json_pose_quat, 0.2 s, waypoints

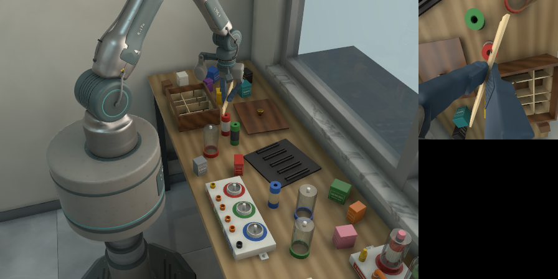R 419 299 149, 0 -1 -100, -95 31 0, 3. Base. Camera 249 -1014 1000, 6 78 -62, 100 -9 -1
{"arm": {"position": [0.419, 0.299, 0.149], "rotation": [0.002, 0.589, -0.808, 0.004], "gripper": 0.003}, "base": [0.000, 0.000, 0.000]}

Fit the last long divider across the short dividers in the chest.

{"arm": {"position": [0.343, 0.401, 0.141], "rotation": [-0.002, 0.753, -0.658, -0.001], "gripper": 0.000}}
